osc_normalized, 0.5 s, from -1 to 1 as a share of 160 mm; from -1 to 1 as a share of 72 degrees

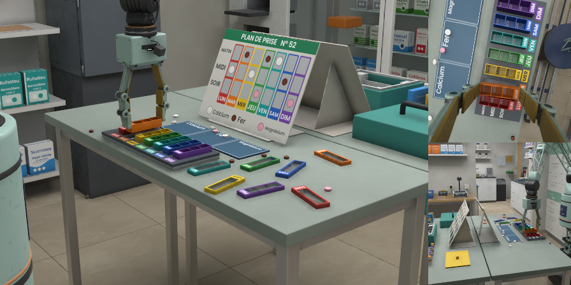R 671 407 71, 0 1 -100, -100 -5 0, 105. Base. Camera -242 -1112 546, 58 76 -30, 79 -61 -1

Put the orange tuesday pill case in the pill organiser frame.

[-0.003, -0.018, -0.046, 0.004, -0.003, -0.035, -0.09, 0.000, 0.000, 0.000]
